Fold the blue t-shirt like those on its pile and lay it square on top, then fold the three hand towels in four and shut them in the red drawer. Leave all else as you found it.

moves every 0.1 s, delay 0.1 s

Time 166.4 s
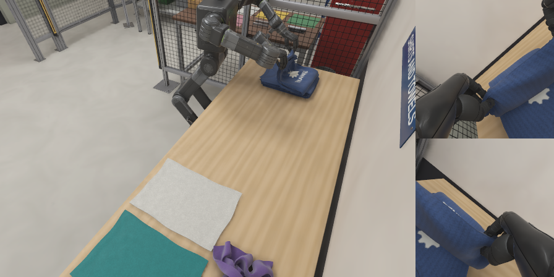C546 R614700601531594485585466459002t507535623i522549625m503555629r487549623l473549609e573653541 L640700648526594479427533560000t527454621i520439627m504456623r487453622l473451609e585644746

R515479491 L514479491500499500500e511492492
R516479491 L515478490
R517479490500499500500e499483492 L516478491501499501500
R517478490500499501500e499482492 L516479491
R517479490e499485494 L517478490
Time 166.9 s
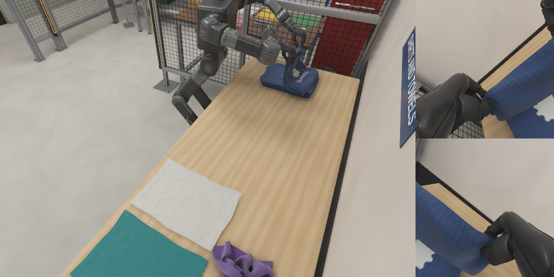C546 R624689596529595486586467460002t507535623i522549625m503555629r487549623l473549609e572646536 L649690644525595480426532559000t527454621i520439627m504456623r487453622l473451609e591640742

R517479490501500500500e498487494 L518478490
R518478490501500500500 L518478490501499500500
R519479490 L518479490
R519479489500499501500 L518478489
R519478489 L519478490500500501500
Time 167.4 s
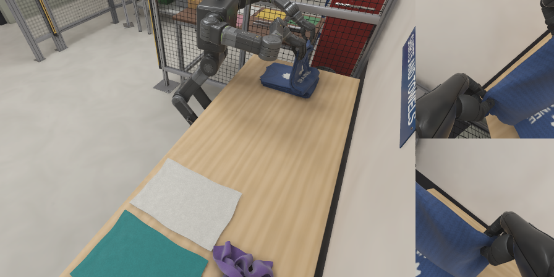C546 R634679591528595487586469460002t507535623i522549625m503555629r487549623l473549609e571639533 L659679639524595481425531559000t527454621i520439627m504456623r487453622l473451609e598637735

R520477489 L519477490
R521477490501499500500 L520475490501499500500
R522475490e500485500 L521475490501499500500
R522475490501500501500 L521476491
R522477491 L521477491500499501500
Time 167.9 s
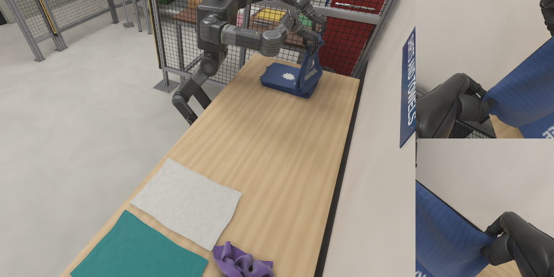C546 R646667586527596488587471461002t507535623i522549625m503555629r487549623l473549609e571632532 L671667634523596482424529559000t527454622i520439627m504456623r487453622l473451609e604632727

R522480491500499501500 L522479491
R524484490 L523483490501499500500
R525488489 L524488489e512491478
R527494488 L527493488
R529498487500500498500e506499511 L530498487499500499500
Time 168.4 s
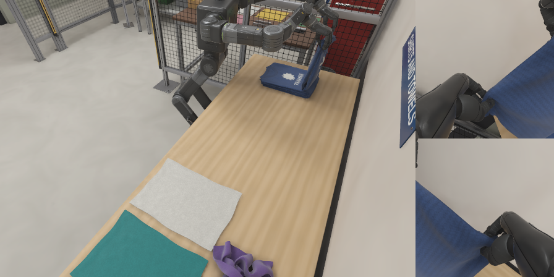C546 R660659581525596488588472461002t507535623i522549625m503555629r487549623l473549609e573628536 L684659629522596484423527558000t527454622i520439627m504456623r487453622l473451609e610628717

R530503487e506500512 L530503487498500498500
R527506487499500497500 L527506488
R515513493499500496500 L515512493498500497500
R502520499498500495500 L502518499498500496500
R491523504498500495500 L492522505498499496500
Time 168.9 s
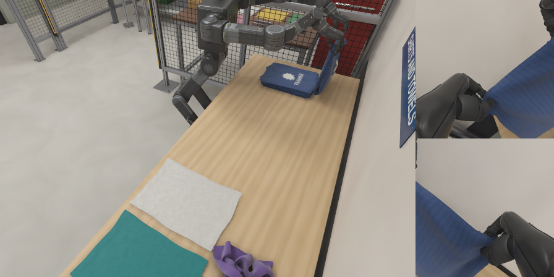C546 R673664576529595487587469461002t507535623i522549625m503555629r487549623l473549609e575629541 L697664623524595481424531558000t527454621i520439627m504456623r487453622l473451609e615630705

R485521506499500496500 L486521507497499496500
R480516508499500498500 L480517509
R475511511 L475511512499500499500
R471507514500500499500e497502494 L471506513
R469507514500500499500 L469506514
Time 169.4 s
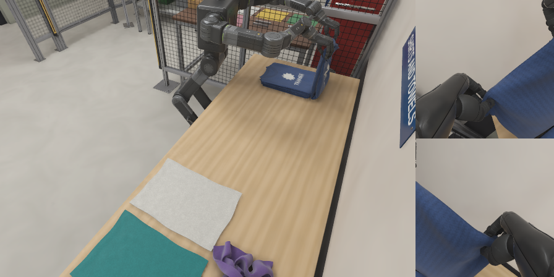C546 R664673581533593485585464462002t507535623i522549625m503555629r487549623l473549609e573636537 L688673629529593478426536556000t527454621i520439627m504456623r487453622l473451609e611636716

R470507514 L470507514500500499500
R473509512 L472509513499500499500
R475512511500500500500 L475511511e487503519
R477513510499500499500 L476513511
R478515509 L477514510500500499500
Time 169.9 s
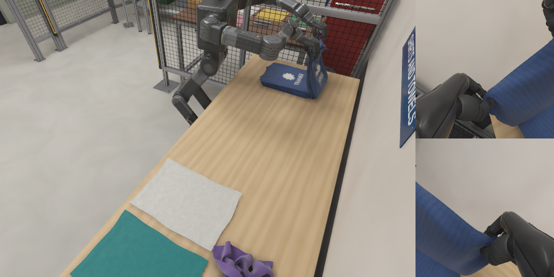C546 R649678588535593485585462463002t507535623i522549625m503555629r487549623l473549609e572639535 L674678636530593477426538556000t527454621i520439627m504456623r487453622l473451609e603639728

R478517509500499499500e500508501 L478516509
R478517509 L479517509499500499500
R479517508 L479517509
R480517508499500500500 L480517508
R481517507 L481517508500499500500
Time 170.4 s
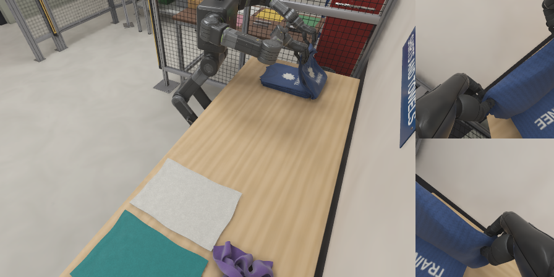C546 R639688593536592485584461464002t507535623i522549625m503555629r487549623l473549609e572644535 L663688641532592476427540555000t527454621i520439627m504456623r487453622l473451609e597643736

R482517507 L481517507
R482516506500500499500 L481516507
R482516507e500509504 L482516507
R483516507 L483516507
R484516506 L484516506
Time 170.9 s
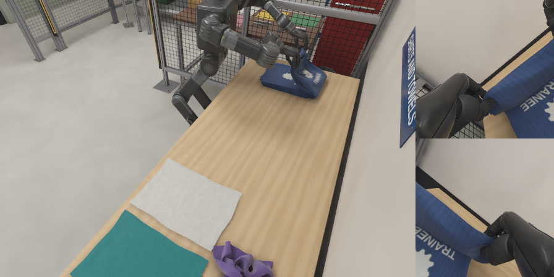C546 R630697597537591484584459464002t507536623i522549625m503555629r487549623l473549609e571651537 L654697645532592476426540555000t527454621i520439627m504456623r487453622l473451609e591647741

R485516505 L484516506
R485515505500499500500 L485515505
R486515505 L486514505
R486515504 L486514505500499499500
R487513504e500507505 L487514505
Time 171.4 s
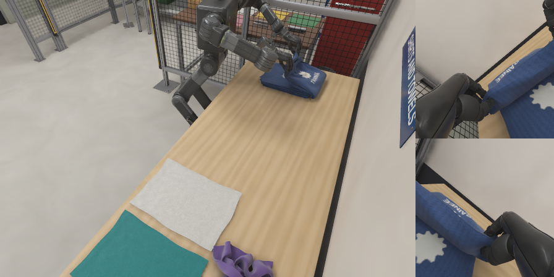C546 R622706600537591484584459465002t507536623i522549625m503555629r487549623l473549609e571657539 L646706648532592476426540555000t527454621i520439627m504456623r487453622l473451609e586649744

R491508502 L491508502500500500500
L496501500
L499499499
R499499499
hold
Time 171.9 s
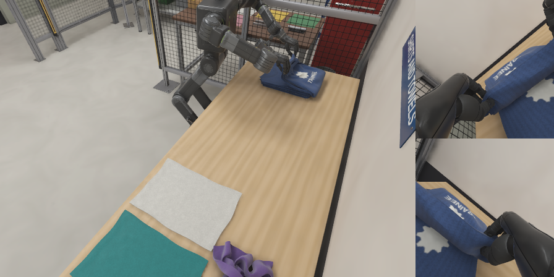C546 R620709601537591484584459465002t507536623i522549625m503555629r487549623l473549609e570659540 L644709649532592476426540554000t527454621i520439627m504456623r487453622l473451609e585651745

hold
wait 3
R496502500 L496502501
R493505502 L493505502
R491507503 L491506502
R490507502 L491506502
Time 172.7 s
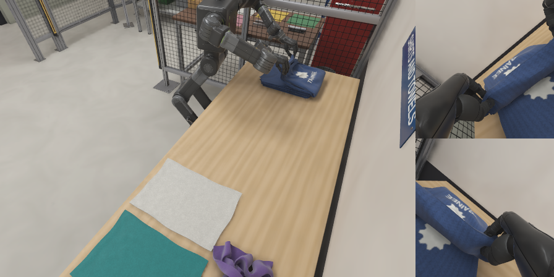C546 R618711601537591484584459465002t507536623i522549625m503555629r487549623l473549609e570660541 L642711650532592476426540554000t527454621i520439627m504456623r487453622l473451609e584651745

R490508502 L490507503
R490509502 L490508503500499499500
R489509503 L490509503
R489508503 L490509503
R490508503 L490508503
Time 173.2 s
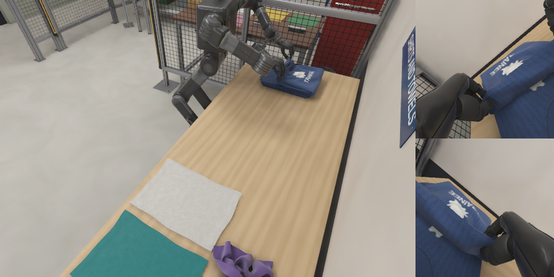C546 R613716603537591484584459465002t507536623i522549625m503555629r487549623l473549609e569664542 L637716652533591476426541554000t527454621i520439627m504456623r487453622l473451609e582653746

R490508503e500505505 L491507503
R491507503e501504505 L491507502
R492506502 L492506502e499499501
L495503501
L498500500
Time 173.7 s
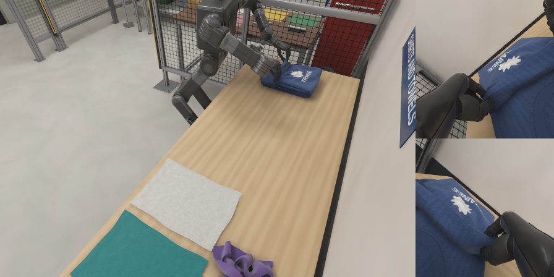C546 R609720605538591484584459465002t507535623i522550625m503555629r487549623l473549609e569667544 L633720653533591476426541554000t527454621i520439627m504456623r487453622l473451609e580654747

hold
hold
R498499500501500502500t513543478i496475486l499500500 L499499500501500502500t495467479
R498499500502501505500t511531487i498486493m501489493r500505500l498506501 L499499500503500504500t493479489i500521491m501498499r499493501l498494501
R498499500503501506500t508505498i499509501m500506496r500513500l497517501 L499498499504500506500t490505500i501500498m499481503r499484501l497482501
